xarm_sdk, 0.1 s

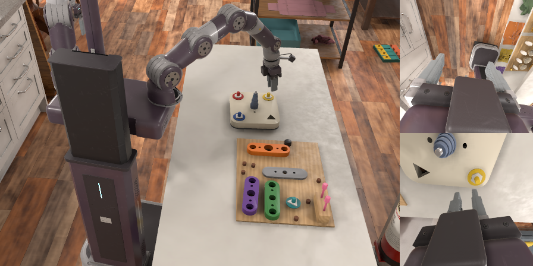R 450 -570 122, 8 -14 -99, 87 48 1, 26. L 436 354 287, 0 0 -100, 0 -100 0, 94. Base. Camera -1220 -594 1219, 75 16 -64, 22 -98 1
right.set_servo_cartesian([450.3, -570.2, 121.6, 179.6, 9.2, 118.9])
right.set_gripper_position(231)
left.set_servo_cartesian([435.6, 353.7, 287.4, 180.0, 0.2, 0.0])
left.set_gripper_position(850)
base.move(0.0, 0.0, 0.0)

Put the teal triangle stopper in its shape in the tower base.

right.set_servo_cartesian([391.6, -585.0, 118.6, 179.6, 8.3, 112.6])
left.set_servo_cartesian([435.3, 353.6, 287.6, 180.0, 0.1, 0.0])
base.move(-0.1, 0.2, 0.0)
